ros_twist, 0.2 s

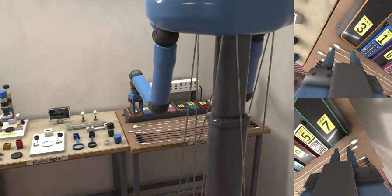R 469 -345 907, 0 0 -100, -45 -89 0, 27. L 468 274 902, 0 1 -100, 44 -90 -1, 50. Base. Camera -1217 629 1608, 91 -23 -34, -25 -97 -3

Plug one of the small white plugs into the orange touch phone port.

right_twist: {linear: {x: -0.015, y: -0.023, z: -0.001}, angular: {x: 0.00, y: 0.00, z: -0.70}}
right_gripper: {position: 0.026}
left_twist: {linear: {x: -0.010, y: 0.009, z: -0.008}, angular: {x: -0.03, y: -0.03, z: 0.65}}
left_gripper: {position: 0.021}
cmd_vel: {linear: {x: 0.000, y: 0.000}, angular: {z: 0.00}}
